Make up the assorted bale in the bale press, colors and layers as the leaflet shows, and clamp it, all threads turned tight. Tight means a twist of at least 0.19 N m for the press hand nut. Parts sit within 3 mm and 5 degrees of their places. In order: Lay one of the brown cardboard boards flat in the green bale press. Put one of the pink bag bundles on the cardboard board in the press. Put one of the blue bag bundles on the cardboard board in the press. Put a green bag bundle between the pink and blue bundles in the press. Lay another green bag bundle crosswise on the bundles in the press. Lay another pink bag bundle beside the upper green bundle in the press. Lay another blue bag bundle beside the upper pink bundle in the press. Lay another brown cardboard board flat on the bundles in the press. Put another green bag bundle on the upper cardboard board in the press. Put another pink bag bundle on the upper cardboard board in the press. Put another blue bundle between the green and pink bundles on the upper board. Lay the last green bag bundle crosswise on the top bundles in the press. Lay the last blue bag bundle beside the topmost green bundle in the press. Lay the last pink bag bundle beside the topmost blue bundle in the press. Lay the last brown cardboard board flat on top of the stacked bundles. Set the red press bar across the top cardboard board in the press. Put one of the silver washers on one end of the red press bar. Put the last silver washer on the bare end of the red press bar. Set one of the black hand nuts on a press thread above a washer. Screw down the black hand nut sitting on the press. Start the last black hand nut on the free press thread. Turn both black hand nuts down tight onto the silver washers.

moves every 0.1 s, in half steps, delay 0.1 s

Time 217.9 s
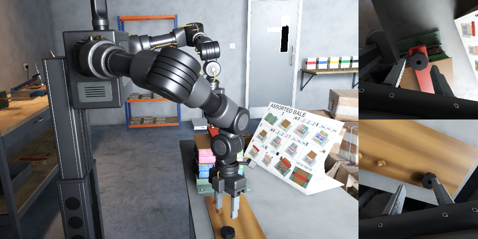C515 R537628444499600500561500421054e501519414 L540587579500600500591500459052e525494633

R500512482
R500502496500496500500
hold
hold
hold
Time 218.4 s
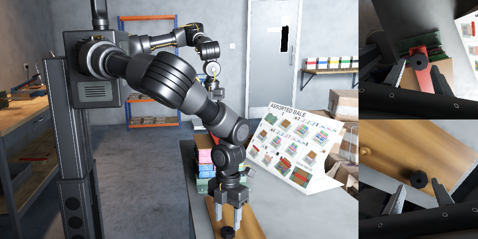C515 R537631439500600500570500428054e499521413 L540587579500600500591500459052e525494633

hold
L500498500
R499500503 L502498499
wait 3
R502520499500496500500 L500520500
R501542497500492500500 L500538500
R499556498 L498552501
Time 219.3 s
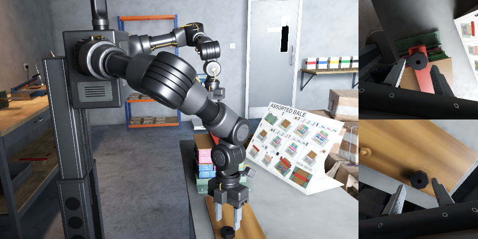C515 R537632439500600500570500429054e499521413 L541587579500600500591500459052e525495633

R501550497 L502546499
R500532500 L500530500
hold
hold
hold
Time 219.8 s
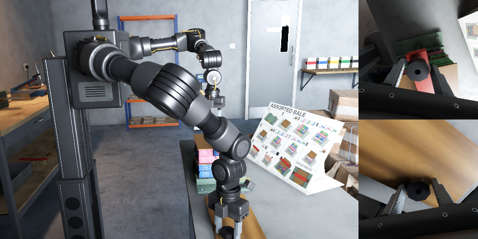C515 R537642439500600500572500431054e501527416 L541596579500600500591500459052e526501632

hold
R502500499500500500460 L500500500500500500483
R502500499500500500460
R500498500500500500460
R498498501500500500460
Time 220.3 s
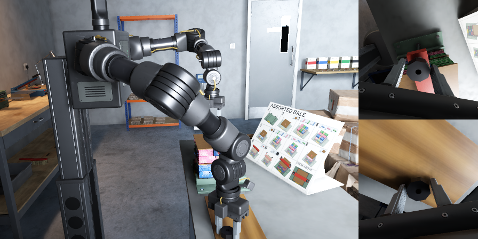C515 R537642438500600500572500431042e501527416 L541596579500600500591500459046e526501632

R498498501500500500490 L498500501500500500492
R500500500500500500490
R499490503500498500490
R501474506500496500500
R503450519500488500500
R503430538500474500500
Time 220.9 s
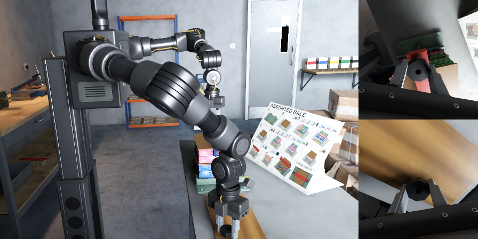C515 R537640439500600500573500432040e500526415 L541596579500600500591500459040e526501632

R506414557500460500500
R505408569500452500500
R505408578500446500500e532442524
R506414584498440501500
R508422592499434503500
